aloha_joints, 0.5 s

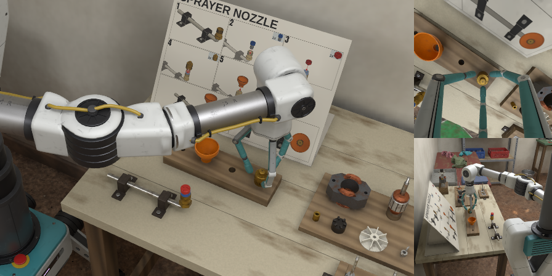R joints 95 -7 -85 39 -96 91 -136, 660 157 51, 0 0 -100, 100 3 0, 39, tips 0 -27 199, 22 13 199, -23 13 199. Torso joints 262. Camera 890 -743 1123, -26 64 -73, 91 42 5
[1.650, -0.124, -1.484, 0.681, -1.668, 1.595, -2.375, 0.23, 0.000, -0.027, 0.199, 0.022, 0.013, 0.199, -0.023, 0.013, 0.199, 0.262]

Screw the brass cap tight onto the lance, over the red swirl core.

[1.637, -0.126, -1.489, 0.676, -1.672, 1.582, -2.378, 0.16, 0.000, -0.019, 0.200, 0.015, 0.008, 0.200, -0.022, 0.013, 0.200, 0.262]
